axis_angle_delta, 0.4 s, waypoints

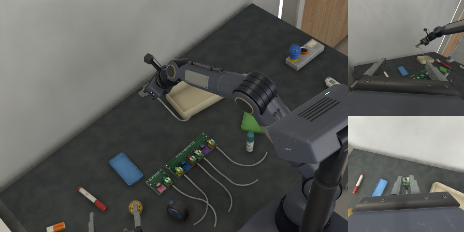R 715 -100 246, 64 23 -73, 34 -94 0, 19. L 396 291 323, 80 -59 -9, -58 -81 6, 110. Base. Camera -222 528 1531, 48 -38 -79, -70 -71 -8

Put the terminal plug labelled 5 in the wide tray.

right position: -0.1 0.1 0.2; rotation: -0.97 0.20 0.15 0.1; gripper: 0.9
left position: -0.1 0.1 0.0; rotation: -0.61 -0.74 -0.29 0.1
base: 1.2 -0.9 1.4
